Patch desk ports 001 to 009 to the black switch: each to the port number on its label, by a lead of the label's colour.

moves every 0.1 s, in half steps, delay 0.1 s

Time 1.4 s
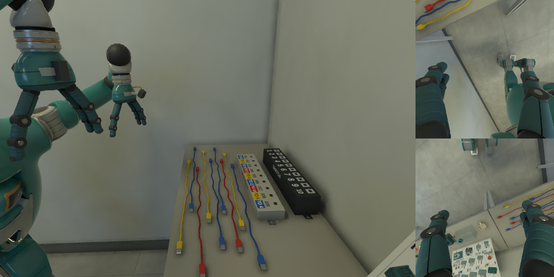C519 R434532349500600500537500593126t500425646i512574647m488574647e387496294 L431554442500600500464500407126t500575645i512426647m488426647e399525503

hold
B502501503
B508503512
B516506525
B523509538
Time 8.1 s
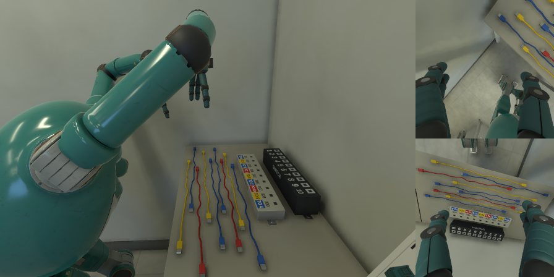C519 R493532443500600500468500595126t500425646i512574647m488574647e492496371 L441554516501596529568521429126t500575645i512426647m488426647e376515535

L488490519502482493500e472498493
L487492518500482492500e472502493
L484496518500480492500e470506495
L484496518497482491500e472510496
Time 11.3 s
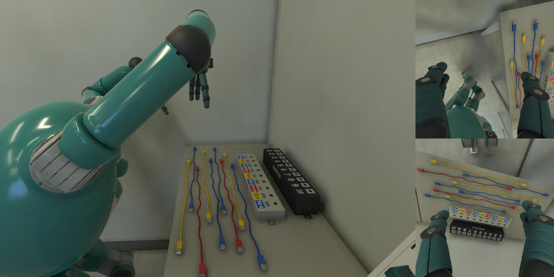C519 R493532443500600500468500595126t500425646i512574647m488574647e492496371 L431563524520598501595481477126t500575645i512426647m488426647e355542535

hold
hold
R499506493497496503500t500508500i500492500m500492500 L510508493504500502500t500492500i500509500m500509500
R498516483496490504500t500512500i500488500m500488500 L522516485511500503500t500488500i500512500m500512500e517474506
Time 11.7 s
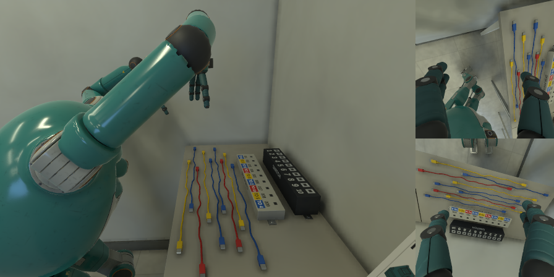C519 R493532443500600500468500595126t500425646i512573647m488573647e492496371 L431563523520598502595481477126t500575646i512426647m488426647e356541535

R498528469493480510500t500511500i500489500m500489500 L541530473521502508500t500489500i500511500m500511500
R497538459490474512500t500509499i500490499m500490499 L555540462528502509500t500491499i500511499m500511499
R497546453487470515500t500507500i500489500m500489500 L567546457532502511500t500493500i500511500m500511500
R493548452485468516500t500506500i500489500m500489500 L568548456535504511500t500494500i500511500m500511500
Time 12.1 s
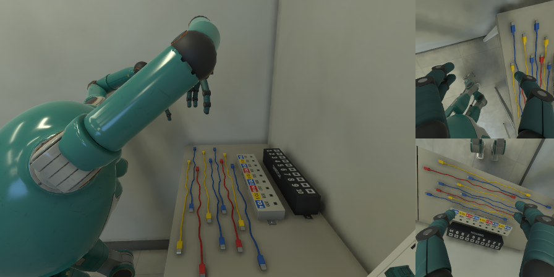C519 R493538437495600494456503590105t500438646i512560647m488560647e496499368 L439568519515598515596489474105t500562646i512440647m488440647e365533538

R495546450485468516500t500506500i500488500m500488500 L568550456535504511500t500494500i500512500m500512500
R495548450485468516500t500507500i500489500m500489500e519526479 L568552456535502511500t500493500i500512500m500512500e680458494
R495548450485468516500t500507500i500489500m500489500 L570552454535502511500t500492500i500512500m500512500
R492548450487468515500t500508500i500488500m500488500e512516481 L570548454535504511500t500492500i500512500m500512500
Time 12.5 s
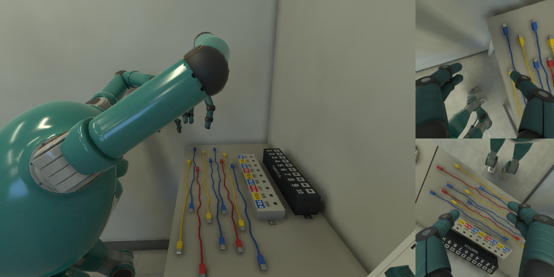C519 R491548426486597481435505576084t500446646i512546647m488546647e501506363 L454579510507591541596505472083t500554646i512454647m488454647e400523541

R492546450487468515500t500508500i500488500m500488500e506510480 L568552456535504511500t500491500i500512500m500512500e675494433
R492546450485468516500t500509500i500488500m500488500e508514485 L568552456535502511500t500491500i500512500m500512500e663488408
R495548450485468516500t500509500i500488500m500488500e506510486 L562550458534502510500t500491500i500511500m500511500e638486393
R495548450487466515500t500509500i500495500m500495500e505506487 L558550462531504510500t500489500i500505500m500505500e616492389
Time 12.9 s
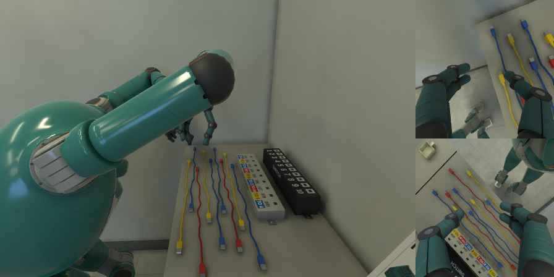C519 R490558415481592467418504558061t500455646i512533647m488533647e503509359 L470590501500577564594522474059t500544646i512468647m488468647e438520527

R492548450487468515500t500512500i500495500m500495500e502502490 L541550473524504508500t500488500i500504500m500504500e584500405
R492548450485468514500t500512500e503506492 L523544484517502506500t500488500e556504428
R492548450485468514500t500503499i500496499m500496499e506512495 L509534495511502503500t500497499i500505499m500505499e534504455
R493548452485468516500t500513496i500488497m500488497e503508497 L501520499t500487496i500512497m500512497e518500475
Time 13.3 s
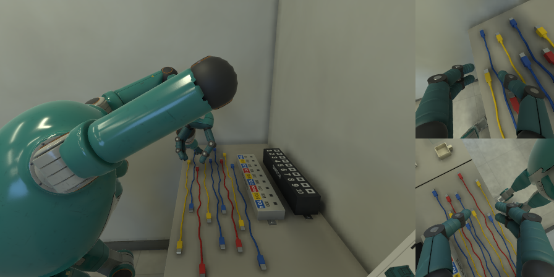C519 R488569403481586453407499536041t500468646i512526647m488526647e504510357 L479599496497563577592532478040t500531646i512474647m488474647e458519507

R492546453485468516500t500503499i500498499m500498499e503504500 L500510500500500500500t500496499i500502499m500502499
R490546452487468515500t500512497i500494498m500494498e500500503 Lt500488497i500506498m500506498
R492548450487468515500t500499502i500506502m500506502e504508502 Lt500502502i500494502m500494502
R492548450487468515500e504510504
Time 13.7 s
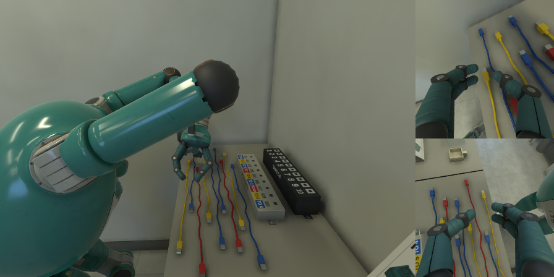C519 R487579392485578439401490513027t500476644i512520645m488520645e505512356 L479602496497562579592533478025t500522644i512481645m488481645e460520504

R492548450487466515500e502508511
R493546452487468515500i500502500m500502500e505514512
R493548454487470515500e504510519 Li500499500m500499500
R492550459487470515500e505512523
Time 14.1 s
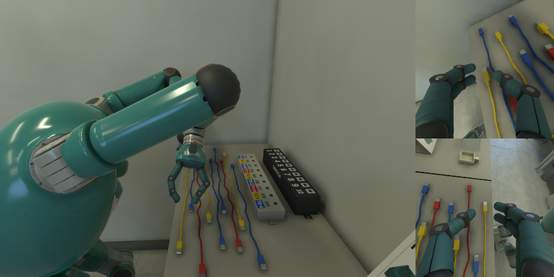C519 R486589381493570429403479490032t500475646i512524647m488524647e506514358 L479602496497562579592533478032t500525645i512476647m488476647e460520504

R494546470488474511500e508522526
R496542481491478508500
R499532493496486507500
R499522499497492506500
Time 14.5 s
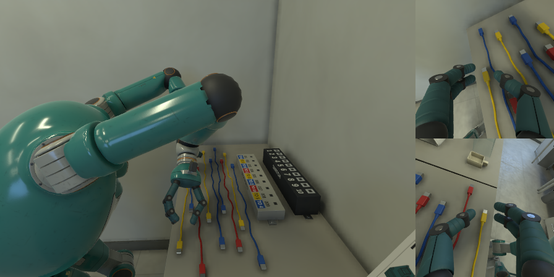C519 R485599374501563422409469473033t500475646i512524646m488524646e507519363 L479602496497562579592533478032t500525646i512476647m488476647e460520504

R500510500
hold
R501500501
hold
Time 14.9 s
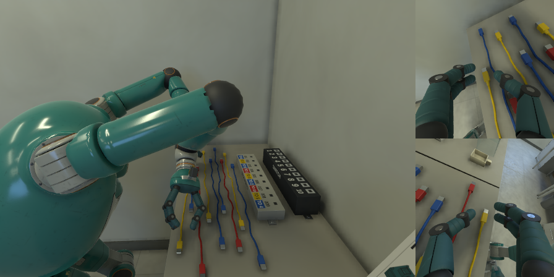C519 R485602374503562421411466471033t500475646i512524646m488524646e508521365 L479602496497562579592533478032t500525646i512476647m488476647e460520504

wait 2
R496508498t500505500i500495500m500495500 L499508501t500495500i500505500m500506500
R493518496 L497516506
R490528495499502499500t500505500 L495524510t500495500i500505500
R489532494t500501500i500499500m500499500 L495526510501498501500t500497499i500503499m500503499
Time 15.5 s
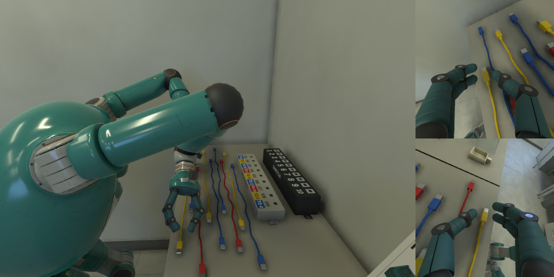C519 R484605373503562421410466471025t500479646i512521646m488521646e508523366 L479604496497562579592533478024t500521646i512479647m488480647e460521504

R490530495501502499500t500507498i500495499m500495499 L497526506t500490496i500508497m500508497
R494526497t500502500i500497500m500497500 L497522503t500497499i500503499m500503499
R496524498500502500500t500506498i500496499m500496499 L499518501t500493498i500506499m500506499
R500520500t500499500i500501500m500501500e501510510 L500518500t500504502i500497501m500497501
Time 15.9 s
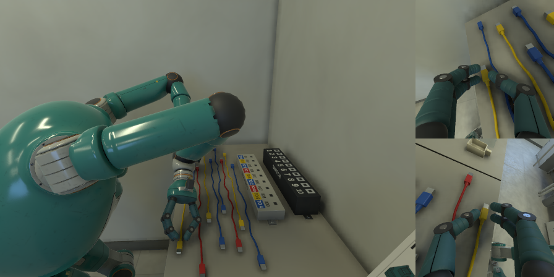C519 R482611372502562421410467472017t500483645i512517646m488517646e510528367 L478610498496561579592534479013t500515643i512485645m488485645e462525505

R500516500t500498501i500500501m500500501 L500516500i500498501m500497501
R500512500t500497501i500501501m500501501 L500510500
R500508500 L500504500i500499501
hold
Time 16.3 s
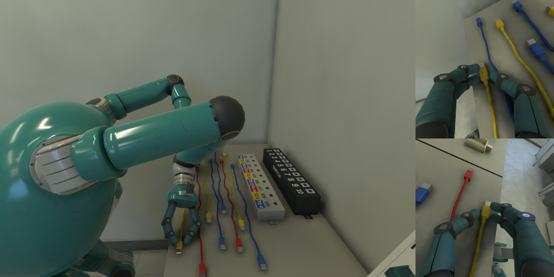C519 R482614372502561421410467473017t500483645i512517647m488517647e510530369 L478612498496561579592534479017t500517645i512483646m488483646e463527504

Lt500502501
hold
Rt500497502
Rt500496502 L500504500t500503501
L500506500
Rt500495502 L500508500t500504502
L499510501
Rt500495502 Lt500505502
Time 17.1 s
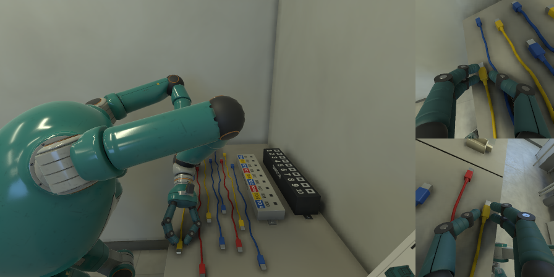C519 R482614372502561421409468473017t500483645i512517647m488517647e510530369 L479613498496561579592533479015t500515645i512483647m488483646e463527504

Rt500494502 Lt500506502
Lt500507502
Lt500508503
Rt500493502 L497508500
L497504500t500509503
R500502500 L499502501
Rt500493502 L497500500
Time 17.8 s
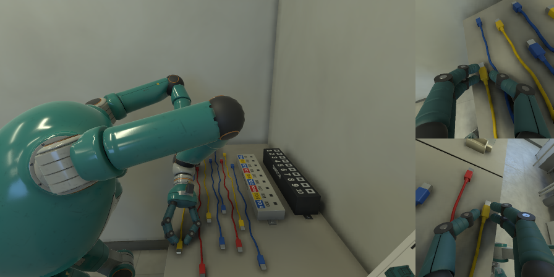C519 R482614372502561421410467473018t500483645i512517647m488517647e510530369 L478612498496561579592533479017t500517645i512483647m488483646e463527504

R501500501t500493502 L496500501t500508502
L496500501
Rt500501501i500495500m500495500 L496502501t500498501i500504500m500503500
Rt500505500 L497504500t500495500i500505500m500504501
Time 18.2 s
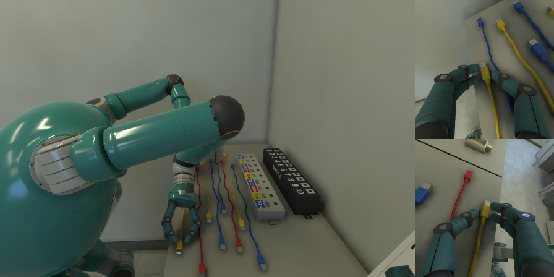C519 R482613372502561421410467473019t500481646i512517647m488517647e510530369 L477612498496561579592534479021t500520646i512483647m488483646e462527504

R501504499t500506500i500494500m500494500 L497506500t500493499i500505500
Rt500506500i500494500m500494500 L497508500t500493499i500505500m500505500
R500504500t500503500i500494500m500497500 Lt500494500i500505500m500506500
Rt500500499i500494500m500499500 Lt500501500i500505500m500501500
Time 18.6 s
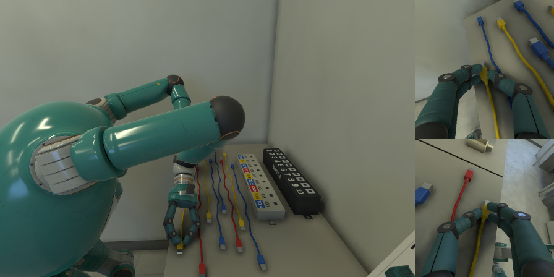C519 R482614372502561421410467473008t500487646i512510647m488513648e510530369 L477613497496561579592533479008t500513646i512489647m488487647e463527504

Rt500502500i500497500m500497499 L499506501t500501500i500505500m500501499
R497504500t500514494i500491496m500487495 Lt500498500i500501500m500504499
Rt500526486i500483490m500477489 Lt500486495i500509496m500514495
R500504500t500533478i500477485m500469483 Lt500475486i500518490m500524489
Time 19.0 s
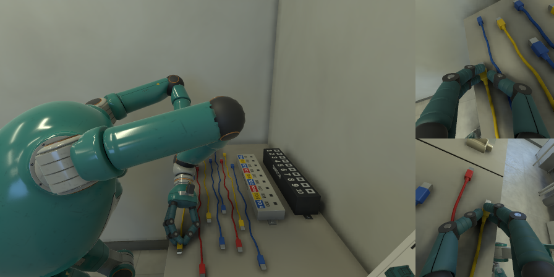C519 R482614372502561421410467473002t500490645i512503645m488513648e510530369 L477613497496561579592533479005t500512645i512493647m488486648e463527504

Rt500530481i500483489 Lt500468478i500523485m500531483
Rt500528482m500466481 Lt500470480i500517489m500532483
Rt500527483i500487492 Lt500472482
Lt500473483i500513493m500534482
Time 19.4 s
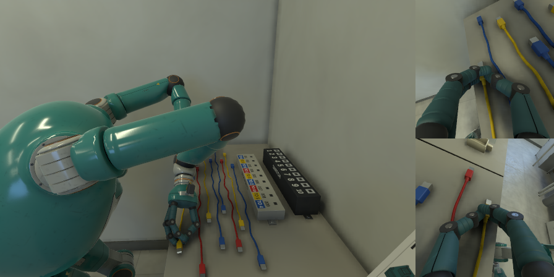C519 R482614373502561421410467472000t500493643i512496641m488514648e510530369 L477613498496561579592534479000t500507643i512503641m488485648e463528504

hold
R499498499 L499500501
R499494499 L499496501e499492499
R499480501t500524485i500489493m500467482 L499486501e496484498
R499466501501502499500t500519490i500493497m500471486 L499474499t500478487i500509494m500530484
R506456503504504496500t500514494i500497499m500476489 L501466499497498497500t500483492i500505498m500526488
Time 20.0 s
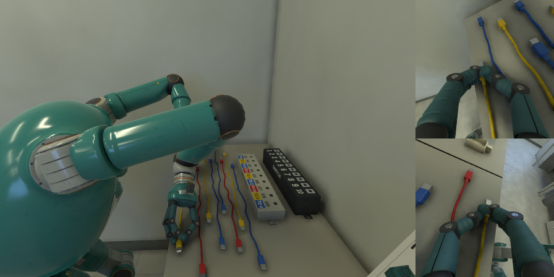C519 R482611373501562421410467473000t500493643i512496641m488514648e509527368 L477611498496561579592534479000t500507643i512504641m488485648e462525504

R515452505509508492500t500510496i500500501m500479490 L507462496495496494500t500489496i500501500m500522491
R529456511516514488500i500499500m500479491 L516466493492492491500t500490496i500499500m500521491
R541462514522518485500i500499499 L524474488486486488500t500489495i500501499m500520491
R548466516525522482500 L534480487482482484500
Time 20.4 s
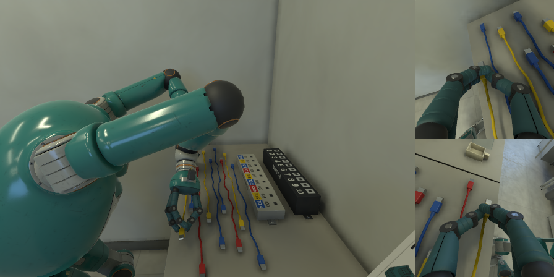C519 R485603374500567426406474476000t500491645i512498643m488514648e508520361 L478604497496564576594529480000t500509645i512502643m488486648e459521506

R549468517523522481500e483464447 L539486486481482482500
R550466519525522480500 L539488486479480481500
R549466517525522480500 L537488484481480480500
R549468517525522480500 L537486484481482480500
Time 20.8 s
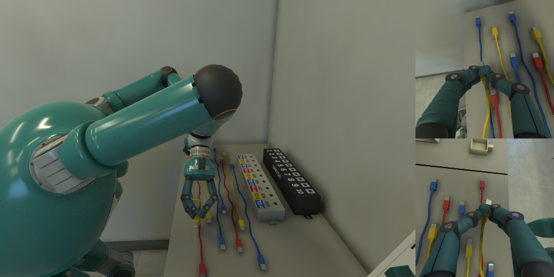C519 R496596378499580440401491489000t500491645i512498642m488514648e505513348 L486601494495575566598515491000t500509645i512502642m488486648e456519510

R549468517525522480500 L537488484479482481500
R547468519525520480500 L539488486479480481500
R546468517525520480500e483486464 L537488484479480481500e490494510
R549468517525522480500e483486467 L537488484479482481500e490494510
